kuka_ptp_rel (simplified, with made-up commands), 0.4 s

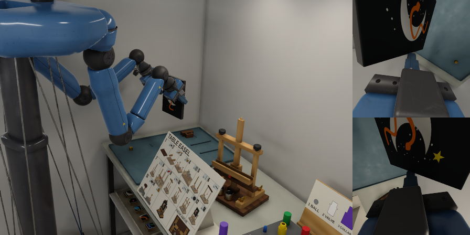R joints 9 9 130 -5 -95 -87, 554 -307 309, 66 -19 -73, 71 -16 68, 0. L joints -33 34 94 4 -95 -75, 600 -135 308, 41 -35 -84, -83 24 -50, 0. Torso joints 727. Base. Camera -896 -1139 943, 79 47 -40, 53 -85 3

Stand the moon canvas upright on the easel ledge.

R: PTP_REL {A1 0.23, A2 -0.09, A3 0.13, A4 0.21, A5 0.00, A6 -0.10}
R: GRIP(0.4)
L: PTP_REL {A1 -0.17, A2 0.02, A3 0.04, A4 -0.16, A5 -0.04, A6 0.09}
SET_base({forward -14.7, left -19.6, turn_left 0.01})
